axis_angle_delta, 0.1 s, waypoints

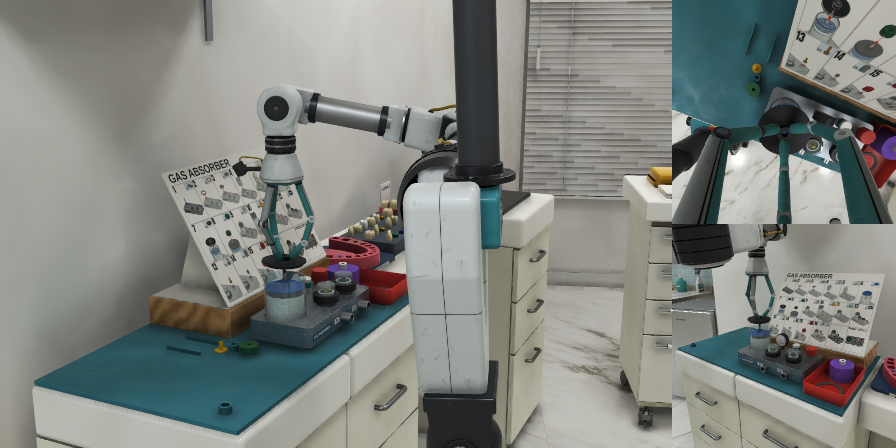R 389 -530 185, 0 0 -100, -38 -92 0, 17, tips 0 -13 198, 13 9 199, -14 8 199. Base. Camera -52 1101 665, 19 -95 -24, -98 -20 -1

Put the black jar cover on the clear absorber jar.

position: -0.1 0.0 -0.4; rotation: 0.26 0.00 -0.97 0.3; gripper: 0.2; thumb: 0.0 1.2 -0.4; index: -2.0 -1.0 -0.8; middle: 2.1 -1.2 -0.9
base: 0.0 0.0 0.0
